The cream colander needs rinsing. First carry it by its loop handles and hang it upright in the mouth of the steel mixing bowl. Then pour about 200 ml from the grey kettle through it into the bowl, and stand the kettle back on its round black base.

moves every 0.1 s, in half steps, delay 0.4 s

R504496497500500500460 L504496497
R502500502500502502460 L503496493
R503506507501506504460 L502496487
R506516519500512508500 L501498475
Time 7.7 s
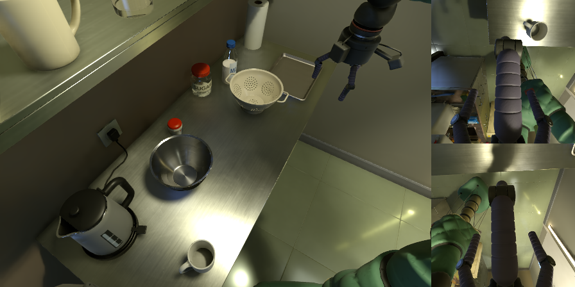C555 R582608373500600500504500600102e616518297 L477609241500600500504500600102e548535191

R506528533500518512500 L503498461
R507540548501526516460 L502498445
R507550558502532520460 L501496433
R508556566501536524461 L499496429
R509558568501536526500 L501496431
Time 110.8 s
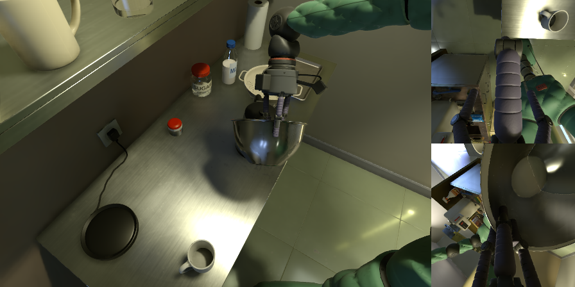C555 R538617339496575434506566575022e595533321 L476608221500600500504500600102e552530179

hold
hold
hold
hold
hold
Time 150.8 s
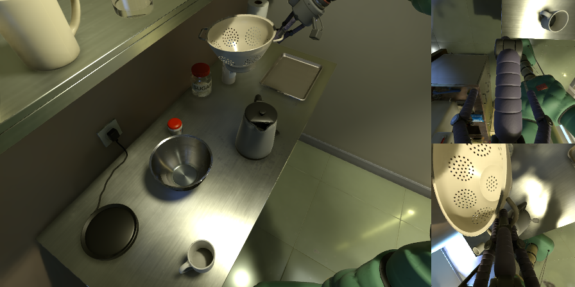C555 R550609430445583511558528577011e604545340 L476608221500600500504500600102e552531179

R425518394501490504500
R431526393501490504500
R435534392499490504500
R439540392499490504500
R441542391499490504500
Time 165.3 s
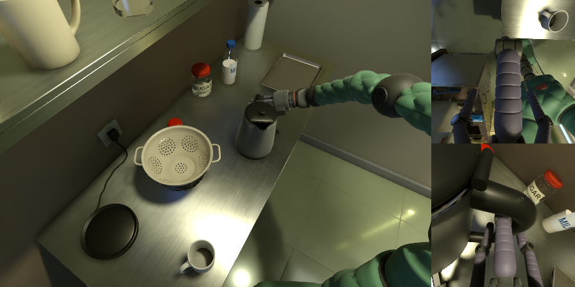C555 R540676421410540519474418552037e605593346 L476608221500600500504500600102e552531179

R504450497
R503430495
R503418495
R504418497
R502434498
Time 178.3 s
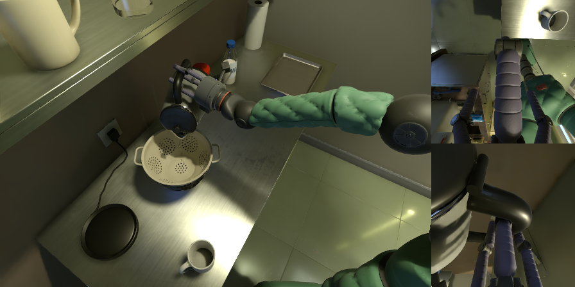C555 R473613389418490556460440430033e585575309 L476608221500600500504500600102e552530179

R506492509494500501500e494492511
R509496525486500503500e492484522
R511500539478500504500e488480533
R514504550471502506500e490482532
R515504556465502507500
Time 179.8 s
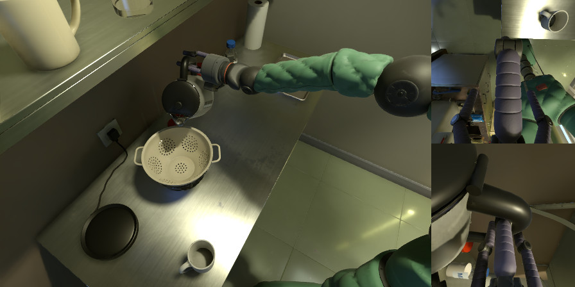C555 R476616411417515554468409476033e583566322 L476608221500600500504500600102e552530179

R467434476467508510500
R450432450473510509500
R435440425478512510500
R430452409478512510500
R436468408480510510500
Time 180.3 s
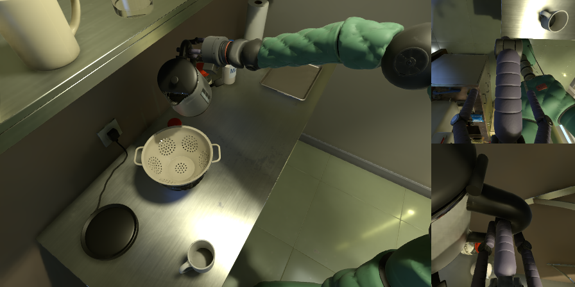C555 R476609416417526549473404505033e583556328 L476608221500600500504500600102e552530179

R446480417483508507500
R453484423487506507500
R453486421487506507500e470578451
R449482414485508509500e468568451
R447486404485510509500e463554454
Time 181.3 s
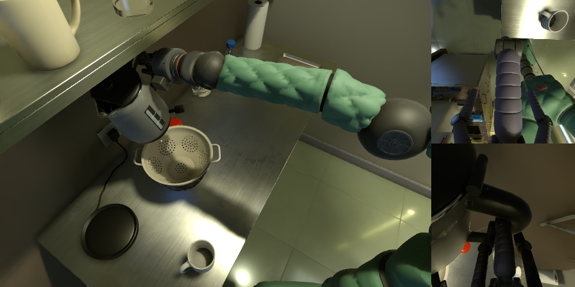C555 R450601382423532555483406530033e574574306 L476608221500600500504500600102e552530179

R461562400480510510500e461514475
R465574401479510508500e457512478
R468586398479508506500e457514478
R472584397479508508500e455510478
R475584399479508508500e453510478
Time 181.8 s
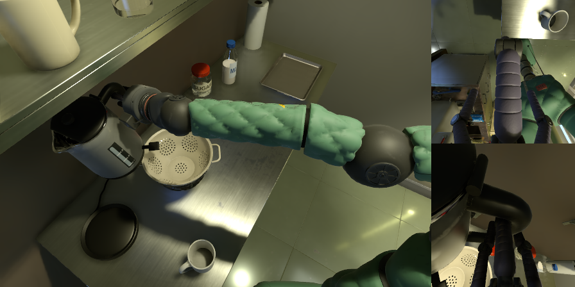C555 R437610359426533559492409541033e566580297 L476608221500600500504500600102e552530179

R480584404479508506500e450506481
R484586416481508506500e448506485
R492588434483506505500e453514491
R498590456e463522497
R506592477
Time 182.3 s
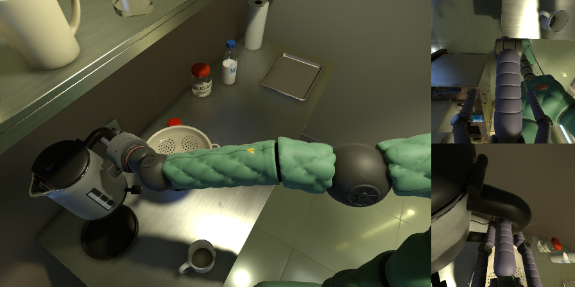C555 R429629338430536561500414551033e558583291 L476608221500600500504500600102e552530179

R509588492e475538507
R512582500493500503500e479540508
R511568502
R510550500
R508526500
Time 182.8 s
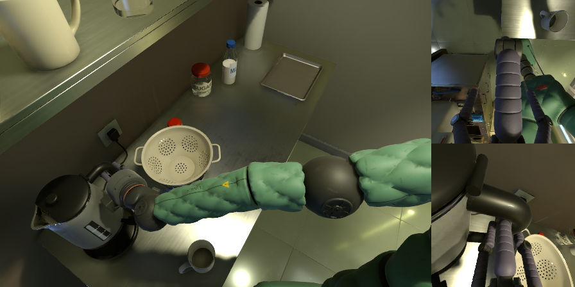C555 R426648327431538562503417555033e549588288 L476608221500600500504500600102e552530179

R506508499
hold
R506494497
R504490497491500504500
R504490497489500506500
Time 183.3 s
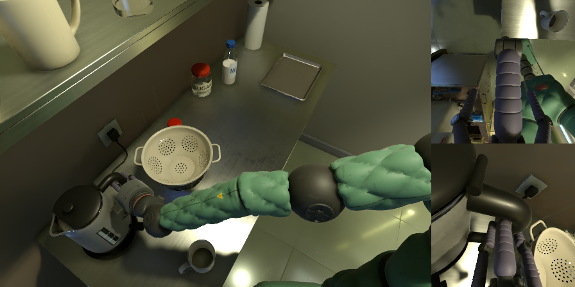C555 R427664327431539561503417556033e546596289 L476608221500600500504500600102e552530179

hold
hold
R506492497493500505500
hold
hold
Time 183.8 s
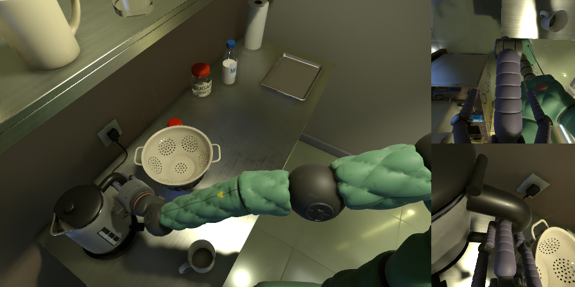C555 R427664327431540560503418558033e546596289 L476608221500600500504500600102e552530179

hold
hold
hold
R501490496
hold
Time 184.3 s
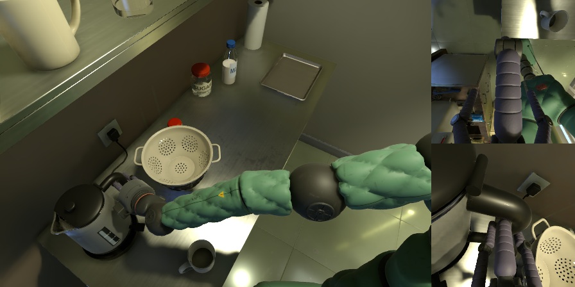C555 R427665327431540560504419558033e546596289 L476608221500600500504500600102e552530179

hold
R504490497493500503500
hold
hold
R504498497
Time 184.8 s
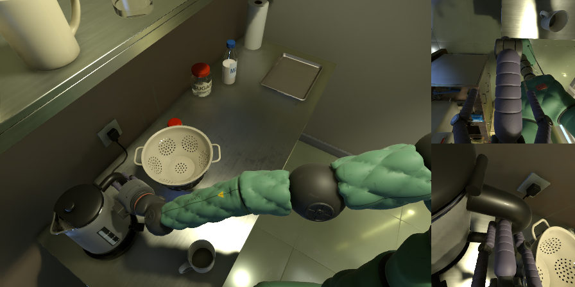C555 R427665327431540560504419558033e546596289 L476608221500600500504500600102e552530179

R501506496
R501516496496500503500
R501522496e478518504
R502522498e479516506
R502518498
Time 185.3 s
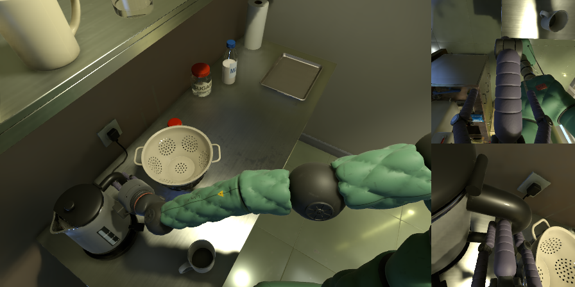C555 R427665328431541560504419559033e546596289 L476608221500600500504500600102e552530179

R504510497
R503504495
hold
hold
hold
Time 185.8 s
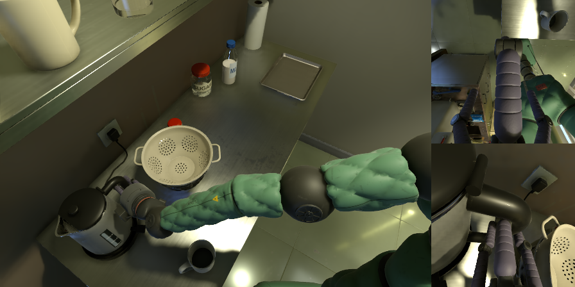C555 R426672328431540560503418558033e543599289 L476608221500600500504500600102e552530179

R503506495502500500517
R503510495
R503514495
R503518495
R507508495
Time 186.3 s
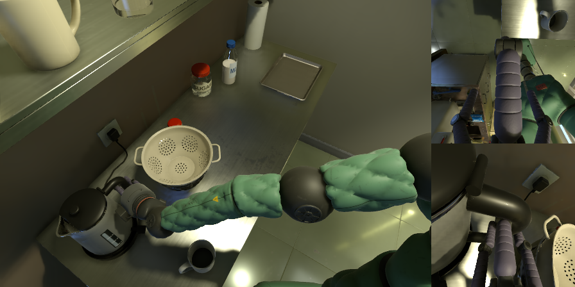C555 R426672328431540560503419558033e543600290 L476608221500600500504500600102e552530179

R513498491
R519490484
R526482477
R535476469
R542466464
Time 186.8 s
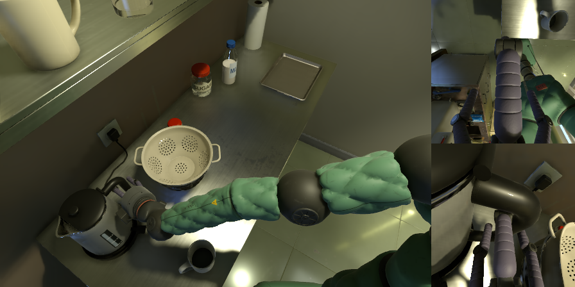C555 R427675327431540561503418557050e542602289 L476608221500600500504500600102e552530179

R547454460
R551440458
R549432458500500500500
R545430461
R539434468
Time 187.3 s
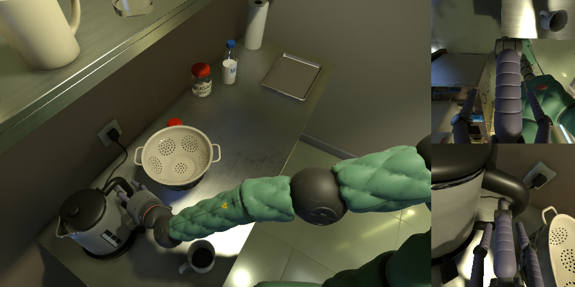C555 R433670321431540560503418557050e547597288 L476608221500600500504500600102e552530179

R532440476
R523454481e510458500
R514466489e502470502
R507480493e493478503
Re492492501
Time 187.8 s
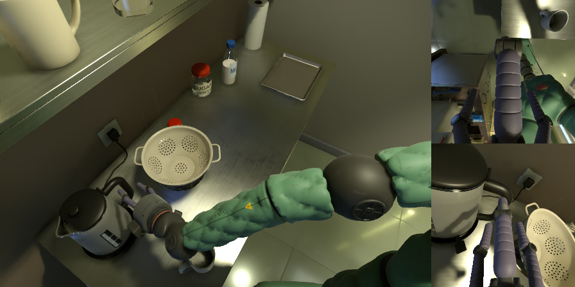C555 R442657313431540560503418558050e556583286 L476608221500600500504500600102e552530179

R504494497
hold
hold
hold
hold
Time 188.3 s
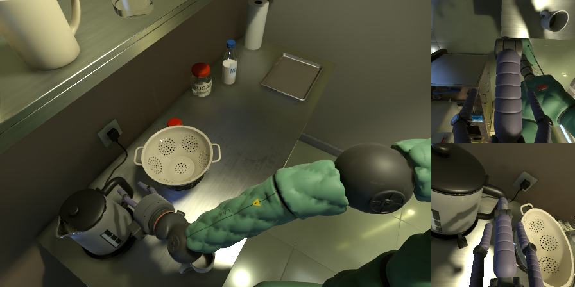C555 R444652311431540560503418558050e558576286 L476608221500600500504500600102e552530179

R502498500
R502500502
hold
hold
hold
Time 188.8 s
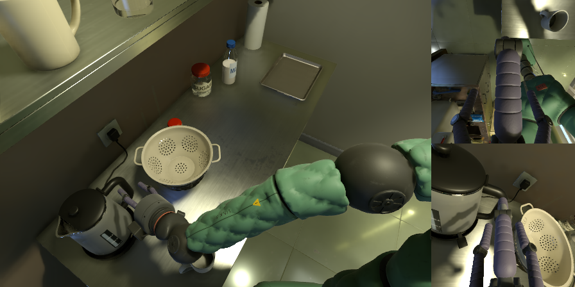C555 R445652311431540560503418558050e558576286 L476608221500600500504500600102e552530179

hold
hold
hold
hold
hold
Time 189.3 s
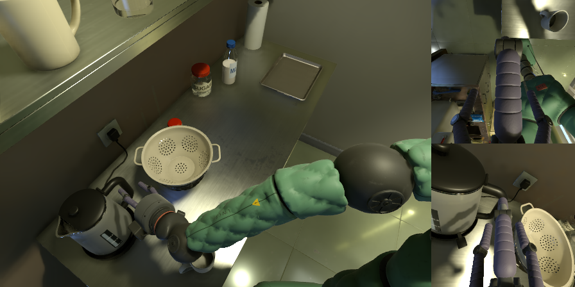C555 R445652312431540560503418558050e557577286 L476608221500600500504500600102e552530179

hold
hold
hold
hold
hold
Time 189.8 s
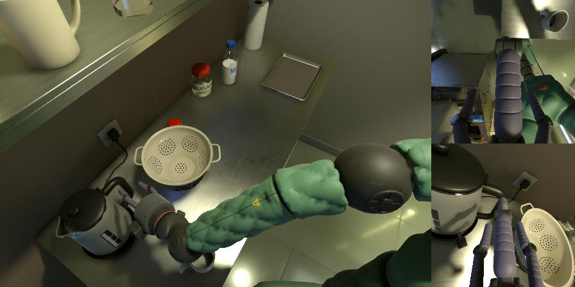C555 R445652312431540560503418558050e557577286 L476608221500600500504500600102e552530179

hold
hold
hold
hold
hold
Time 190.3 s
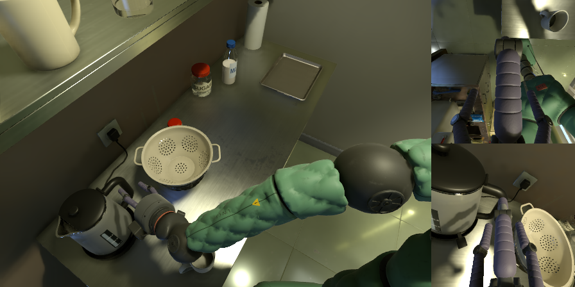C555 R445652312431540560503418558050e557577286 L476608221500600500504500600102e552530179

done
